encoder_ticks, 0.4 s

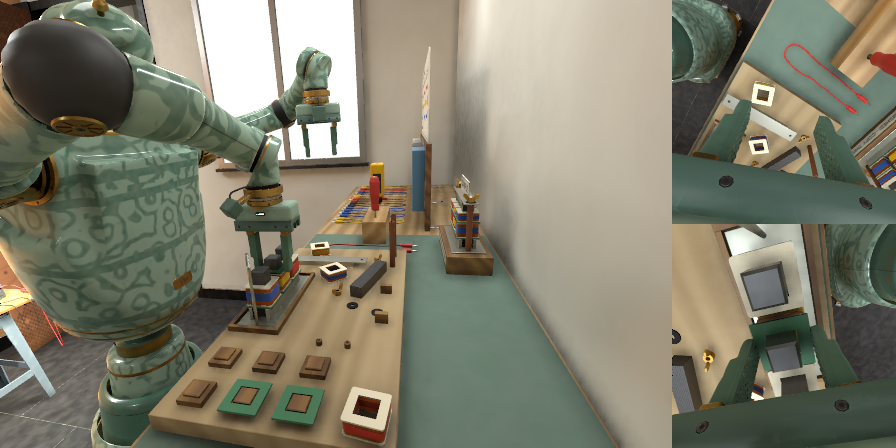R joints 116 18 -110 112 124 -83 23, 401 -37 103, 0 0 -100, -100 -1 0, 49. L joints 125 60 -89 112 162 -135 37, 419 291 286, 1 0 -100, 93 37 1, 60. Torso joints 293. Base. Camera 665 -562 348, -24 93 -29, 97 23 -7
3372,2251,795,3326,3463,1098,2315,49,3468,2735,1039,3321,3888,507,2469,60,293,0,0,2048

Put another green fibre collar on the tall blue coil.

3372,2251,795,3327,3464,1098,2315,60,3468,2735,1039,3321,3888,507,2469,60,293,0,0,2048
